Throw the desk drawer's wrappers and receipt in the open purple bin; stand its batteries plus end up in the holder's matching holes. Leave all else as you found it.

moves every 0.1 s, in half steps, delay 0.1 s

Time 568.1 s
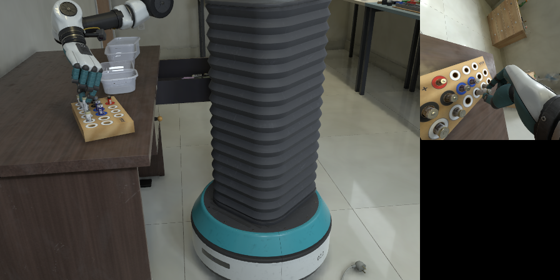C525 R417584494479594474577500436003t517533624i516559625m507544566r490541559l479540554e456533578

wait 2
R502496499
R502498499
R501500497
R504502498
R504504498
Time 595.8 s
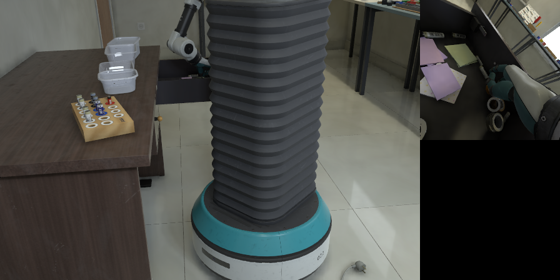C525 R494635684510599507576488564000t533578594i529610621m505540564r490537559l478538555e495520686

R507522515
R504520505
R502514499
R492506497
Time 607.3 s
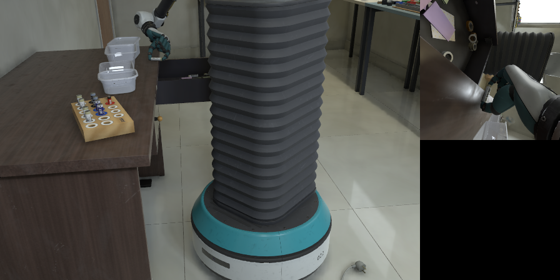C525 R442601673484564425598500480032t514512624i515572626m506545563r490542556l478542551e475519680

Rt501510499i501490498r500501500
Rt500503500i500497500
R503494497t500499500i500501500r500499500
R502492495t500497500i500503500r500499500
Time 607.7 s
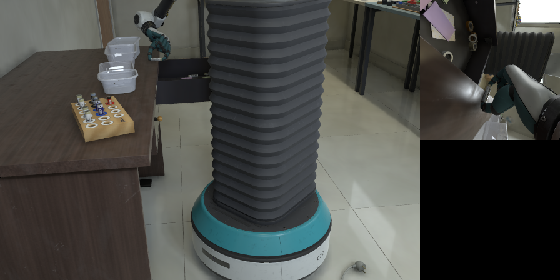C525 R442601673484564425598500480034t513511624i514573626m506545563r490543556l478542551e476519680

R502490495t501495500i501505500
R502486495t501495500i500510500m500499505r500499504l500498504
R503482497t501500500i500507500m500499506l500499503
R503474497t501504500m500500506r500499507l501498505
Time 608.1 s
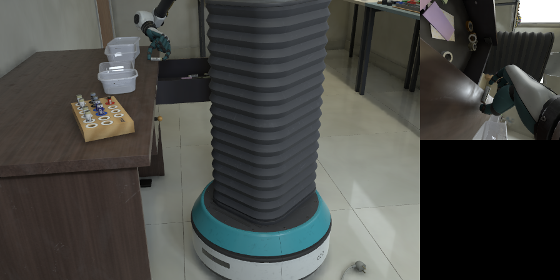C525 R442600673484564425598500480042t514506624i515582626m506544567r490541559l478541554e476516682

R502468495t501505500m500500506l500500503
R500464496m500499505r500500504l500500503
R503464497500504500500r500500502l500500502
R503462492496518495500r500500502
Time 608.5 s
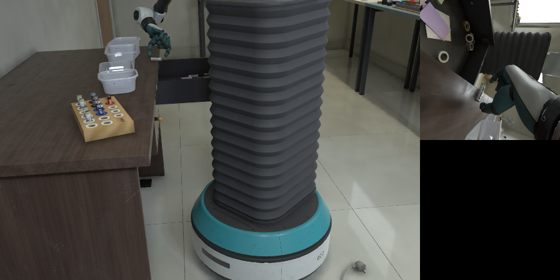C525 R442595673484564425598500480037t515511624i515582626m506544573r490540564l478540557e475508685

R505460487491536489500m500500501
R503468481483560481500l501500501
R499476478474578477500
R495482480465588472500
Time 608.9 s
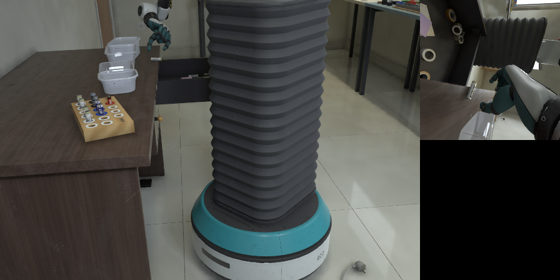C525 R442589671469561427588489453037t515511624i515582626m506543574r490540566l479540558e480503689

R493482484460588470500l500499501
R492482486455584468500
R491484489449582466500
R490484493443578466500
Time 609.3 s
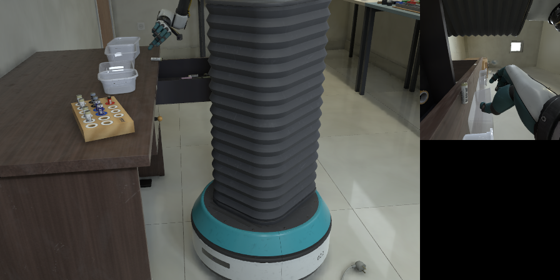C525 R439586669439551440537452421037t515511624i515582626m506543574r490540566l479539559e494507692

R492484497439574466500
R494484501433568469500
R495486502429566468500
R498488505423562471500
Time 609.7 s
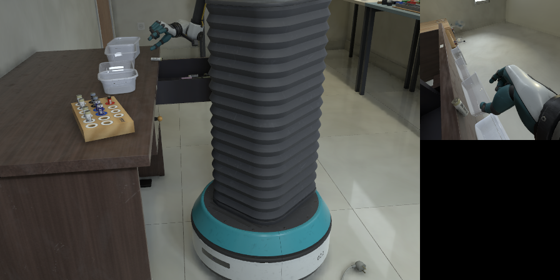C525 R437584670425544450494421439037t515511624i515582626m506543574r490540566l479539560e505512691

R501490506422558474500
R502496505418554478500
R504500505417552480500
R509504505416550483500
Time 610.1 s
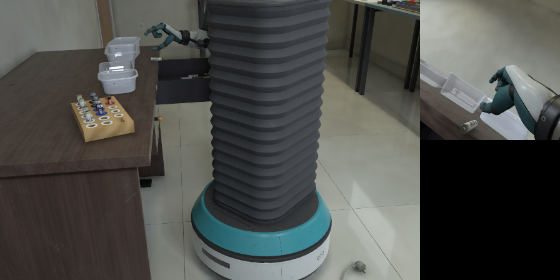C525 R437583672414532461464407504037t515511624i515582626m506543574r490540566l479539560e514517688

R512508503415552486500
R516514502414552490500
R521520497415550492500
R526524495414552495500
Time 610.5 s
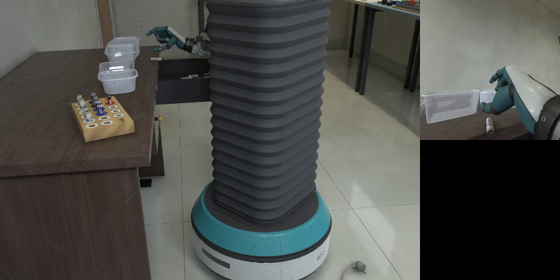C525 R439585673405521477469431566037t515511624i515582626m506543574r490540566l479539560e519522685

R531526491417554496500
R535528486422554498500
R537528481431552498500
R535524480445546499500
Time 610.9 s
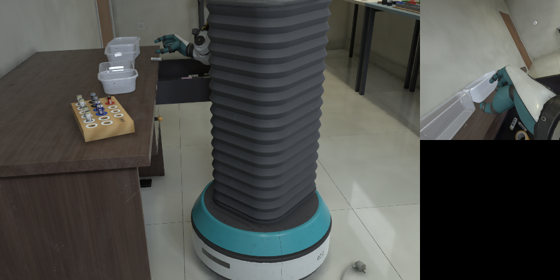C525 R446591672401516503499476597037t515511624i515582626m506543574r490540566l479539560e521526681

R531520482457538497500
R525514487471528498500
R518508487479518498500
R509502491488510499500
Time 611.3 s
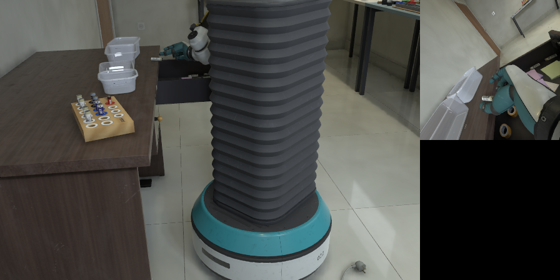C525 R451594670404520519519500598037t515511624i515582626m506543574r490540566l479539560e519529680

hold
hold
hold
hold
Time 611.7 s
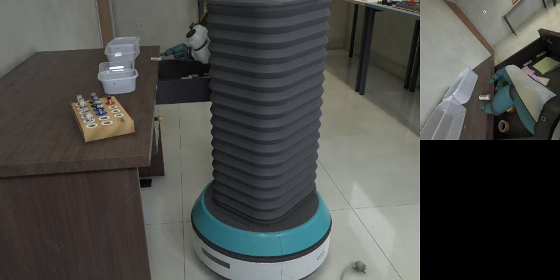C525 R451595670404520520521502598037t515511624i515582626m506543574r490540566l479539560e519529680

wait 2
R494500501t500512500i500489499
R486504502
R479510503500498500500t500511500i500488500
R477512502t500508500i500496500
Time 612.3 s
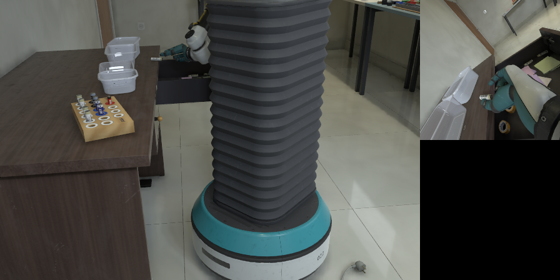C525 R449596671404520519520502598019t515523624i515570625m506543574r490540566l479539560e517529680

R481514502502498499500t500502500i500495500
R487514499t500503500i500496500
R491516500t500502499i501496499
R493518499t500507498i501492498m500500498r500500498l500501498
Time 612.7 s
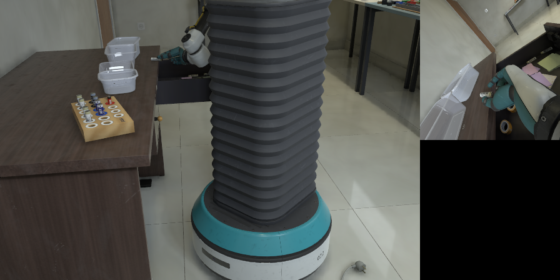C525 R446599671404521519520501598013t515527624i515566625m506543574r490540566l479539560e515531678

R496516500t500502500i500498500m499500500r499500500l501500500
R498512496t500504500i500496500m500500499r500500499l500500499
Rt501507498i501493498m500500497r500500497l500500497
R501500497t500498501i500503501m500500501r500500501l500500501
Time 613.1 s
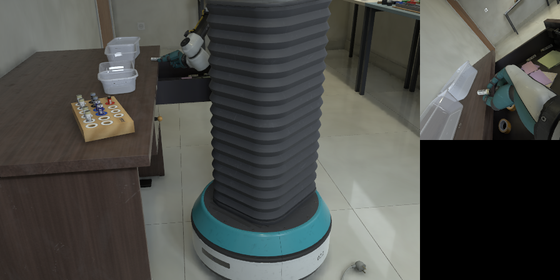C525 R445602671404521519520501598003t516533623i516560624m506543572r490540564l478539557e516534676

Rt499495501i499506501r500500502
Rt499493502i499506502l500500502
Rt498495501i499502500
Rt498496501
Rt498506500i500494500
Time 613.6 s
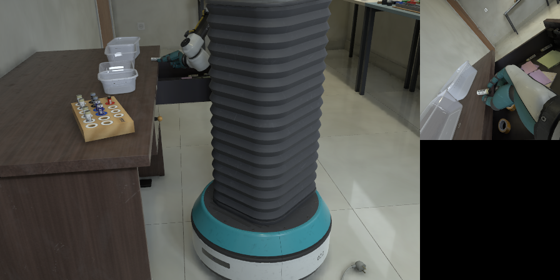C525 R446602671404521519520501598012t516527625i515566625m506543574r490540566l478539559e516534676

Ri500495500
Rt499507499i501495500
Rt499506499i501494500
Rt499505500
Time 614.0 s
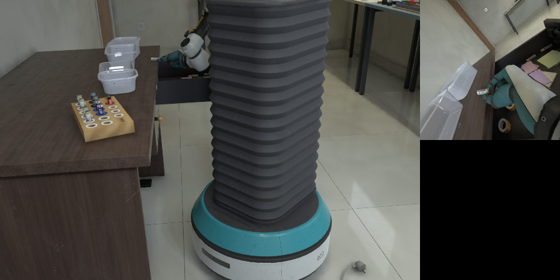C525 R445602671404521519520501598003t517533625i516560626m506543574r490540566l478539559e516534676

Rt498502499i500497499
Rt499507497i501494497m500500498r500500498l501500499
Rt499506497m500500497r500500497l501500497
Rt499505498i501496498m500500497r500500497
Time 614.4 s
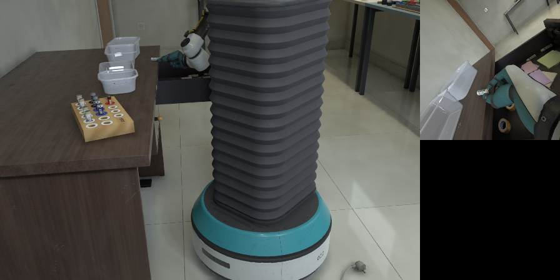C525 R445602671404521519520501598002t517534624i516559625m506543573r490540564l479539558e516534676

Rm500500497r500500497l500500497
Rt499505499i500496499m500500497r500500497l500501498
Rm500500497
hold
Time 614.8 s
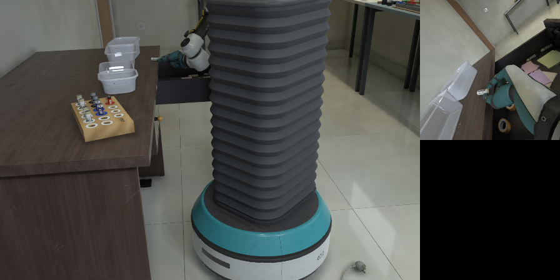C525 R445602671404521519520501598003t517534624i516559625m506544569r490540561l479540555e516534676

R499494498m500500498r500501499l500500499
R499476498
R499456492499502503500
R491434465497508517500
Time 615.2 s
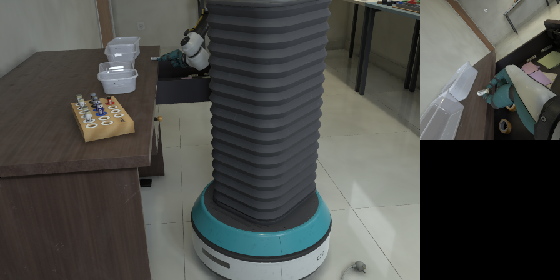C525 R445599671404520519520501598003t516534624i516559625m506544567r490541560l478540554e514531678

R481420434492516532500
R469416402489518540500t501505499i501495499r500501499
R460420386486518537500t501506498i501494498m500500499
R447434377486512522500t501507498i501492498m500501498r500501498l500501499
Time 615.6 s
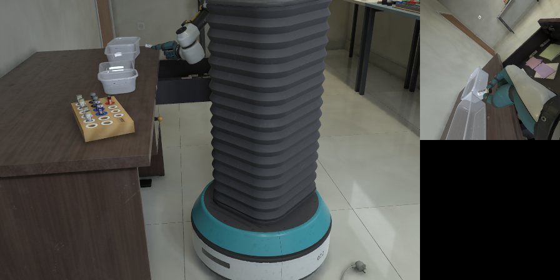C525 R440583655404501529529513595002t516534624i516559625m506544567r490542559l478540554e513538672

R437448370488506503500t501508497i501491497m500501497r500501498l500501498
R432464368491500484500t501510497r499501498
R432474368493494470500t501511497i502490496m500500498r499501498l500501498
R432482368495488459500
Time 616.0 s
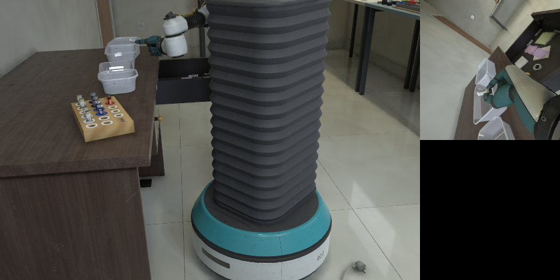C525 R426575628405513530532518593002t516535624i516559625m506545564r490543557l478542551e507551655

R432488368498482451500m500500499
R436490368500476447500
R440492371503470444500
R446492371507464442500
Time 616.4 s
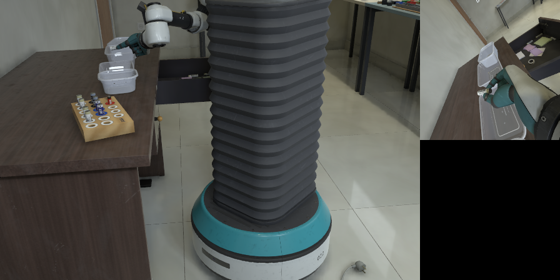C525 R414575602413546516521508597002t516535624i516559625m506545563r489543556l478542551e497558636

R449492372509460441500
R456490373509454443500
R460488373511450442500
R469486372514446443500
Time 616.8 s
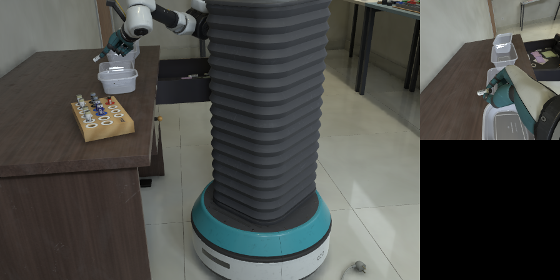C525 R407575580431573499496499600002t516535624i516559625m506545563r489543556l478542551e486559619

R476486373517442444500
R482486372516438447500
R487484374517436451500
R495482373520434456500
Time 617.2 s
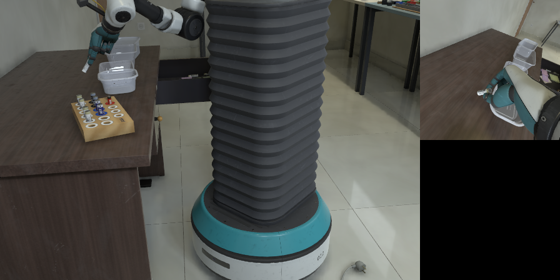C525 R403574555465593487457496590002t516535624i516559625m506545563r489543556l478542551e477555601

R503482369522430462500
R511482368523428468500t502510497i501490497
R515484368524428471500
R520488368529424476500
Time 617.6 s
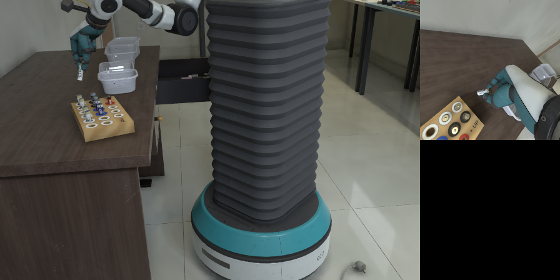C525 R406571526496600495417500555002t517535624i516559625m506545563r489543556l478542551e474547582

R523494371531422482500
R530504381532424488500
R530516397530430493500
R525536429523450498500
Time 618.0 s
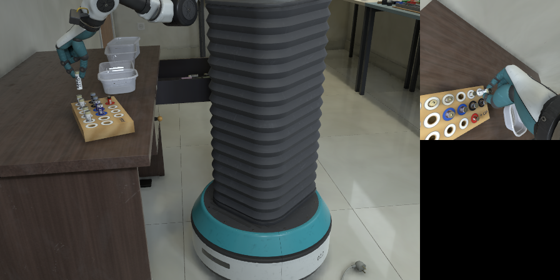C525 R411572506503599514401501514002t517535624i516559625m506545563r489543556l478542551e476538566

R515550460513468501500
R508552488507486501500
R504540498
R503520501t501507498i501493498
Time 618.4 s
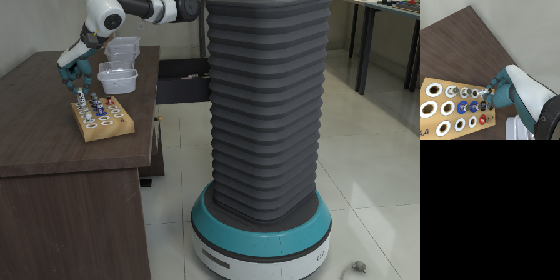C525 R412582501500598522400500499002t517535624i516559625m506545563r489543556l478542551e477536563

R503506501498500501500t500504499i500496499m500500501l501500501
Rm500500502r500499501l501499502
Rm500499503r500499502
hold
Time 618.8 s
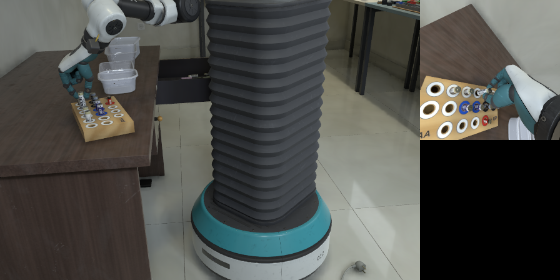C525 R412583501500598521400500499003t517534624i516560625m506544565r490542558l478541553e477537564

hold
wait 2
R505498502
hold
R505496502
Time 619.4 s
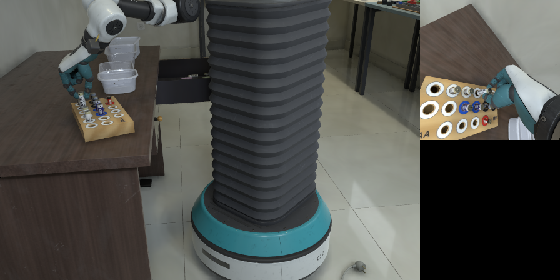C525 R412583502500598521400500499002t517534624i516560625m506544566r490542558l478541553e478537564

hold
R503496501
Rm500500501r500499501l501500501
hold
R500498500
R497498499
R499498498
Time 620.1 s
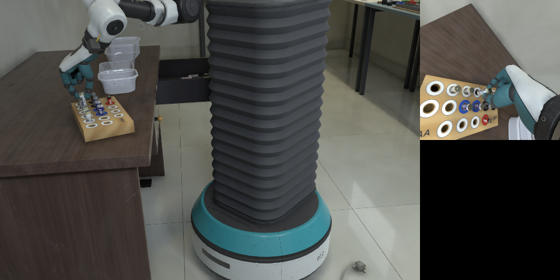C525 R412583502500598521400500499002t517534624i516560625m507544567r490541559l479541554e477537564

R502500499
hold
hold
R503496501
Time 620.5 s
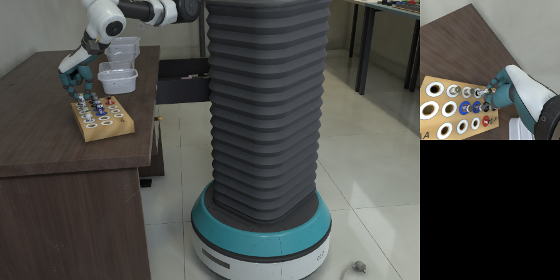C525 R412584502500598521400500499002t517534624i516560625m507544567r490541559l479541554e477537564

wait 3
R504498500
R504500500
R504504500
R503506501t499504499i501495498
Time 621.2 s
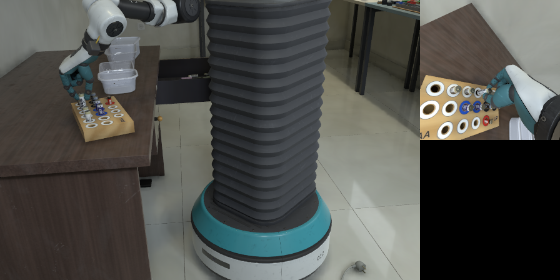C525 R412584502500598521400500499002t517534624i516560625m507544567r490541559l479541554e477537564

R503506501
hold
R502498499
hold
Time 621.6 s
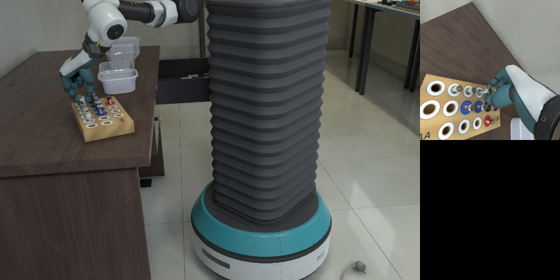C525 R412586502500598521400500499003t516534624i516559625m507544567r490541559l479541554e477537564

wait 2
R503502501
R503508501
R504514500
R504512500
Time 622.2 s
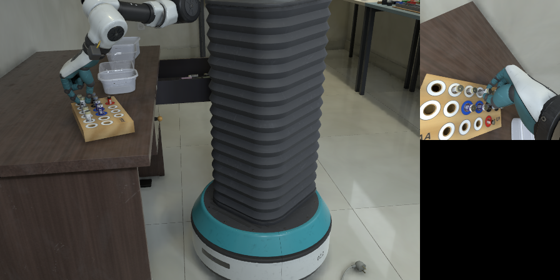C525 R412588502500598521400500500003t516534624i516559625m507544567r490541559l479541554e477537564

R504508500
R503504501
hold
hold
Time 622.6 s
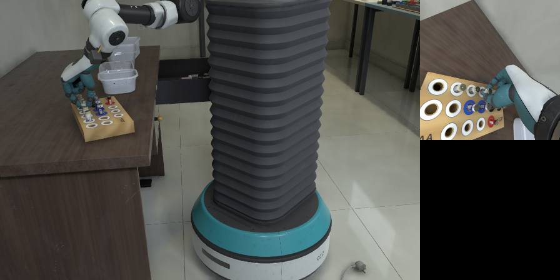C525 R412589502500598521400500499003t516534624i516559625m507544567r490541559l479541554e477537564

R502496499
hold
hold
Rt500502499i500498499
R503494501t501500500i500499500
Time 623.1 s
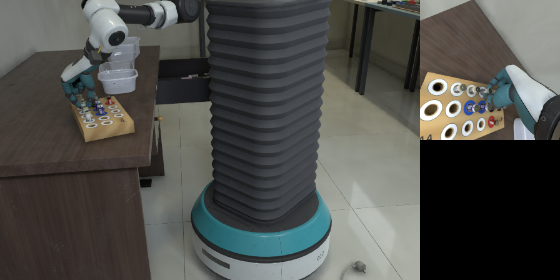C525 R412589502500598521400500499003t516534624i516559625m507544567r490541559l479541554e477537564

R503490501t500498500i500502500
R504484500t500497500i500503500
R504476500
R503468501i500501500m500500501r500500501l500500501
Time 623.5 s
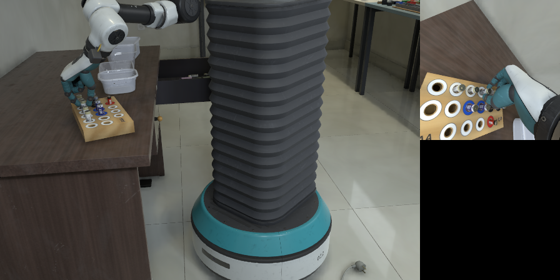C525 R413588502500598521400500499007t516531624i516562625m507544567r490541559l479541554e478537564

R502464499t499499500i499501500m500500502r500500502
R502466499m500500502l500500502
R502476499m500500502r500500502
R503488501i500501500m500500502r500500502l500500502
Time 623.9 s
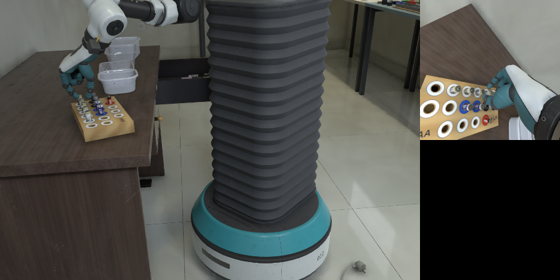C525 R412582502500598521400500499008t516530624i515563625m507544569r490541561l478541555e478537564

Rm500500502r500500502
Rm500500502r500500502l500500502
Rm500500502r500500502
R503486501t500487500i500512500m500500502
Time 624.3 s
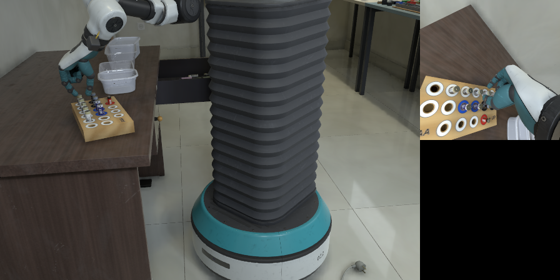C525 R412581502500598521400500499009t515530624i515564625m507543571r490541564l478541558e478537564

R503466501t500483500i500516500m500500502r500499501l500499501
R502446495494504501500m499500502r500499501
R500430485483508501500
R499436474470516502500m500500501r500500501l501499501
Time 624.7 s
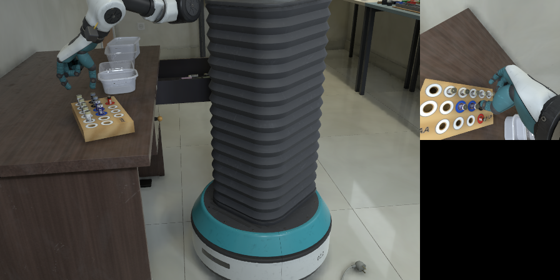C525 R412573500500599516400500502033t515514624i515580625m506543574r490540565l478540559e478536563

R498456461457522502500
R498476457452526500500
R498486461453526499500
R499490474467518500500
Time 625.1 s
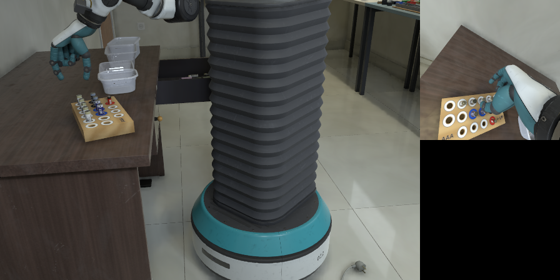C525 R412567492500599487402502517034t515513624i515580625m506543574r490540566l479539560e476536564

hold
R503496497496502500500
hold
hold
hold
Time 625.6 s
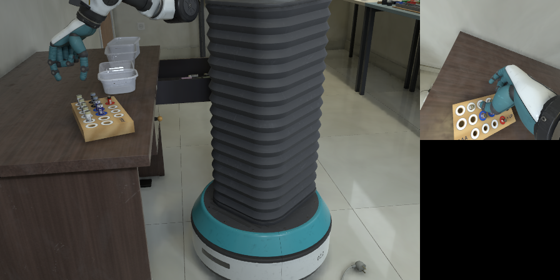C525 R412567490500598480402504521034t515513624i515580625m506543574r490540566l479539560e476537564

R500496500498502501500
R497496499495504504500
R493496499492506506500
R488496499486508508500
R481494497482512513500
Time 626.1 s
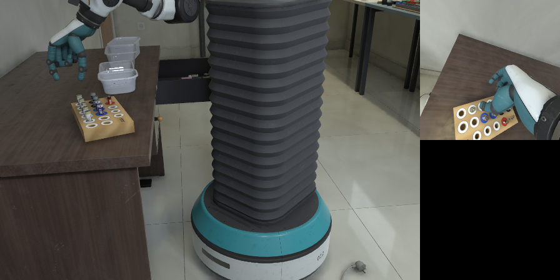C525 R410567489496597475403502524034t515513624i515580625m506543574r490540566l479539560e476537565

R477492497476516515500
R472488497471518518500
R471484498463520521500
R469480499458520523500
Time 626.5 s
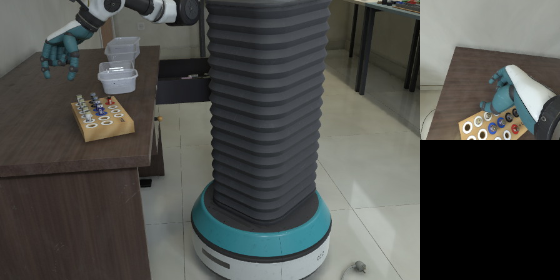C525 R403565488482589459407497536034t515513624i515580625m506543574r490540566l479539560e478541568

R470476501453520523500
R470470502449520523500
R476464504443518524500
R480458505439514525500
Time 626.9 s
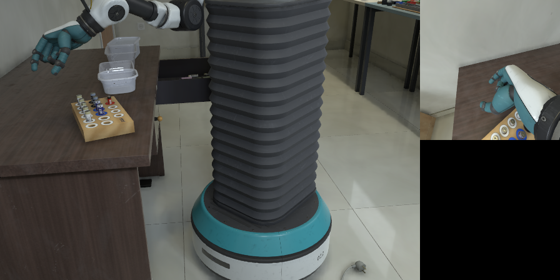C525 R397559487462567436413498549034t515513624i515580625m506543574r490540566l479539560e480545573

R486452508436510524500
R492446512434506523500
R498444516432500524500
R505440520430494525500
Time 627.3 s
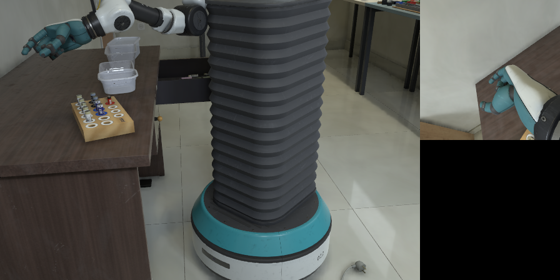C525 R394547489451521415414507551034t515513624i515580625m506543574r490540566l479539560e484551581

R512438523433488526500
R519438527440480527500
R521442528450472531500
R523450527465466533500
